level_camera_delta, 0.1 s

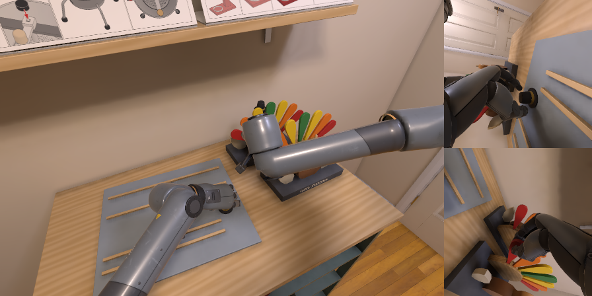R 105 427 505, 51 81 30, -47 -3 88, 3, tips 17 38 123, 24 58 124, 6 58 124, -14 43 57. L -20 547 400, 9 79 60, -99 12 0, 23, tips 17 -19 124, 26 -74 125, 6 -44 75, -13 -40 67. Camera 592, -3 64 77, 100 5 0

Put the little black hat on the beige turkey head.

R504502502500500500497t501512496i499494498m500495498r500500500 L500505500500500500501t499500500i500500500m500500500r500500500
